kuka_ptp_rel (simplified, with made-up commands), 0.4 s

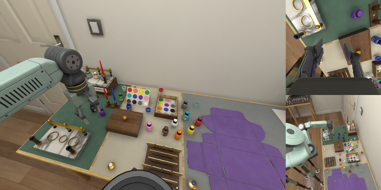R joints -92 109 73 120 65 95 99, 565 177 155, -1 0 -100, 75 -66 -1, 55. Torso joints 571. Base. Camera 239 -9 547, 73 -8 -68, -11 -99 0

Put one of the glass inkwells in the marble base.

PTP_REL {A1 16.39, A2 0.51, A3 3.62, A4 -7.73, A5 2.02, A6 -0.04, A7 -13.04}
